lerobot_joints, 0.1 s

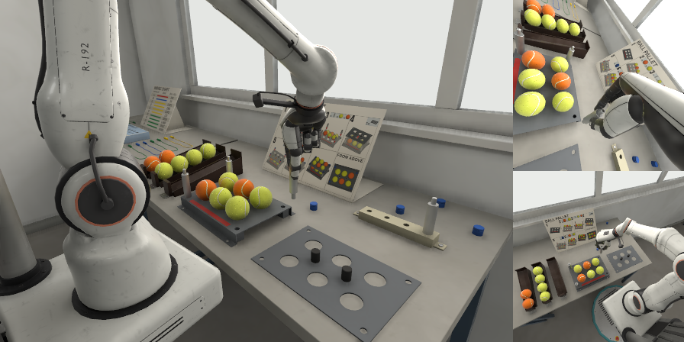R joints 20 1 125 33 54 -109, 521 -29 147, 0 -1 -100, 72 69 -1, 5, tips 22 48 176, 22 85 177, 9 64 89, -15 61 80, -31 59 72. Torso joints 474. Base. Camera -85 -450 436, 69 63 -37, 66 -75 -4
{"j1.pos": 19.5, "j2.pos": 1.1, "j3.pos": 124.6, "j4.pos": 32.9, "j5.pos": 54.0, "j6.pos": -108.9, "grip.pos": 4, "thumb_x.pos": 21.8, "thumb_y.pos": 47.7, "thumb_z.pos": 176.0, "index_x.pos": 22.2, "index_y.pos": 84.9, "index_z.pos": 177.4, "middle_x.pos": 8.9, "middle_y.pos": 64.0, "middle_z.pos": 88.6, "ring_x.pos": -14.6, "ring_y.pos": 61.0, "ring_z.pos": 79.7, "little_x.pos": -31.2, "little_y.pos": 59.4, "little_z.pos": 72.1, "t1.pos": 473.7, "forward.pos": 0.0, "left.pos": 0.0, "turn_left.pos": 0.0}

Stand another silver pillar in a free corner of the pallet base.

{"j1.pos": 16.8, "j2.pos": -0.5, "j3.pos": 127.9, "j4.pos": 35.5, "j5.pos": 51.2, "j6.pos": -107.9, "grip.pos": 0, "thumb_x.pos": 22.5, "thumb_y.pos": 62.2, "thumb_z.pos": 171.1, "index_x.pos": 24.2, "index_y.pos": 69.5, "index_z.pos": 172.8, "middle_x.pos": 8.7, "middle_y.pos": 64.0, "middle_z.pos": 88.4, "ring_x.pos": -14.6, "ring_y.pos": 60.7, "ring_z.pos": 79.8, "little_x.pos": -30.3, "little_y.pos": 58.9, "little_z.pos": 72.5, "t1.pos": 473.7, "forward.pos": 0.0, "left.pos": 0.0, "turn_left.pos": 0.0}
